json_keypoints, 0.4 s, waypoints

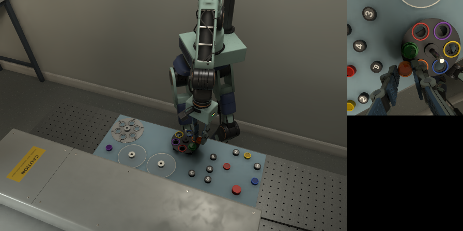R 484 -210 78, 2 0 -100, -81 -58 -1, 24. Camera 1124 -484 941, -66 18 -73, 29 96 -2
{"arm": {"points": [481.7, -209.9, 198.1, 501.9, -197.4, 78.4, 465.7, -223.2, 77.9]}}

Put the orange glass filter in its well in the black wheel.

{"arm": {"points": [452.3, -214.8, 188.8, 467.6, -205.6, 69.0, 439.3, -223.7, 68.7]}}
